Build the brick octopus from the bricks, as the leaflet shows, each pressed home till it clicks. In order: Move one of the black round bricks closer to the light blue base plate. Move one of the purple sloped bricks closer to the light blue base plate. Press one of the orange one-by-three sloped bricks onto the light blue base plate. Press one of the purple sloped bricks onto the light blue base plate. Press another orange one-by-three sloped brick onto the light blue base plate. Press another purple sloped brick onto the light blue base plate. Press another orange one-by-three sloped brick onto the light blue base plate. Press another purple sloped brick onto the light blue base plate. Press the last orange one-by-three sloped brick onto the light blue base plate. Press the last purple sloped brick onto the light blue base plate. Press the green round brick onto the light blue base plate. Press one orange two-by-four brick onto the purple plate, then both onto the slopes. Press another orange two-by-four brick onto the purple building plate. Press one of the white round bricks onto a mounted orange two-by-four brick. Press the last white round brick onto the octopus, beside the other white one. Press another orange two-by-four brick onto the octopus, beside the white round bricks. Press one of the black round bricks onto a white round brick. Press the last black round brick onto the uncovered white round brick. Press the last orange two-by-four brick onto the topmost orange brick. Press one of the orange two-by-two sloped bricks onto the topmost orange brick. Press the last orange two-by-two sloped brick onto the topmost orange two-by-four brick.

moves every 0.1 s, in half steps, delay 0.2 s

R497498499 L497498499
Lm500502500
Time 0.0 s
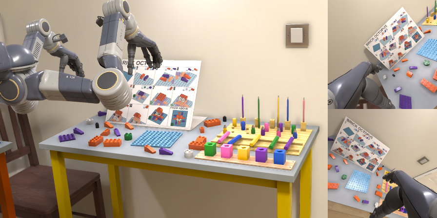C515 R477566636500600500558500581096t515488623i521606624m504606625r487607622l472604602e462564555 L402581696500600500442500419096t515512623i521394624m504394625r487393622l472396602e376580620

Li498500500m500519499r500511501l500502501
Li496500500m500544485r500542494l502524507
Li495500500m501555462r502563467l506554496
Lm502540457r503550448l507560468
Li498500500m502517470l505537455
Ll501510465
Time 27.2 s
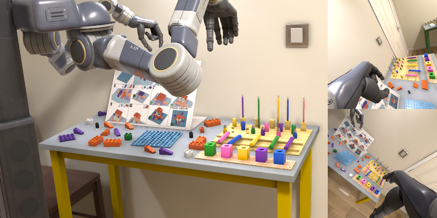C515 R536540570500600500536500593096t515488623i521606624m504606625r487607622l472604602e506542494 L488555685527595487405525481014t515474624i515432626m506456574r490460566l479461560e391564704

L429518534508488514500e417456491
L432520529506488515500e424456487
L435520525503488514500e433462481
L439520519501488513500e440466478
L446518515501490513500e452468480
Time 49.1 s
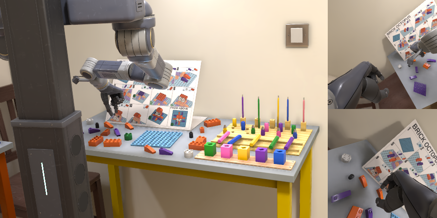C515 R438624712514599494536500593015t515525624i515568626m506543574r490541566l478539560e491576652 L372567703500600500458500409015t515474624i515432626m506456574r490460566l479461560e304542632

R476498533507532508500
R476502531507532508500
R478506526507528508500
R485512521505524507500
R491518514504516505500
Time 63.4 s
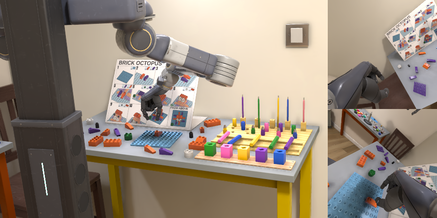C515 R480624683500600500408500538014t515526625i515568625m506543574r490541566l479539559e543567611 L372567703500600500458500409015t515474624i515432626m506456574r490460566l479461560e304542632

R408496534502526499500e463504570
R410498533501528502500e456506569
R410498533501528502500
R410498533501528502500
R409498531500528500500
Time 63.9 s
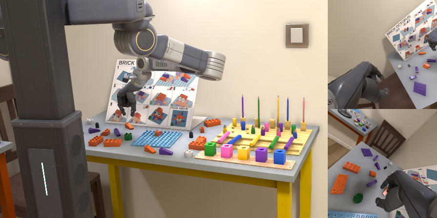C515 R453621693500600500420501561015t515525625i515568625m506543574r490541566l479539559e535566629 L372567703500600500458500409015t515474624i515432626m506456574r490460566l479461560e304542632

R410498533502528499500e423510562
R408502534503528501500e415506559
R412508532501526502500e413506551
R428518526500520500500
R447528518502514499500
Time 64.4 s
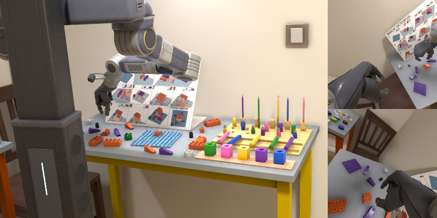C515 R427621703500600500439500579015t515525625i515568625m506543574r490541566l479539559e514569647 L372567703500600500458500409015t515474624i515432626m506456574r490460566l479461560e304542632

R469530510503510501500
R488526502
R499516498
R502504499500500500500
hold
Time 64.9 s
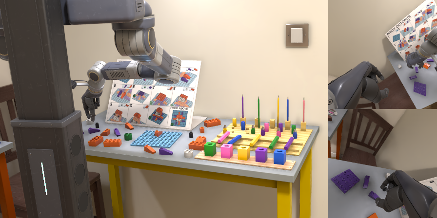C515 R414628708500600500449500586015t515525625i515568625m506543574r490541566l479539559e499572652 L372567703500600500458500409015t515474624i515432626m506456574r490460566l479461560e304542632

R501498497
hold
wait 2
R503498497
hold
hold
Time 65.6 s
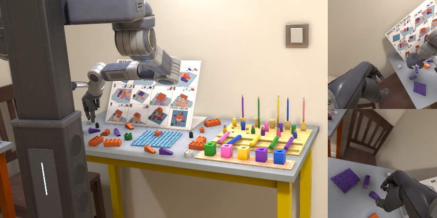C515 R414629708500600500449500586015t515525625i515568625m506543574r490541566l479539559e499572652 L372567703500600500458500409015t515474624i515432626m506456574r490460566l479461560e304542632

R501500497
hold
R502506499
R500520500
R500528500
R500530500e495508498
